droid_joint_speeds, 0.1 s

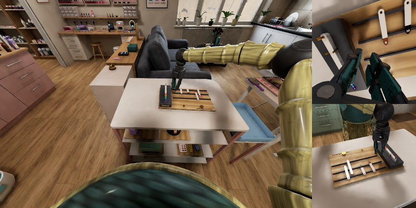R joints 112 15 61 78 -56 -76 -106, 821 46 97, -13 5 -99, -37 -93 0, 20. Torso joints 467. Camera 130 20 578, 69 18 -70, 26 -97 0

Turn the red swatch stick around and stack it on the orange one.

[0.20, 0.20, -0.31, 0.22, 0.22, 0.45, 1.77, 0.82, -0.003]
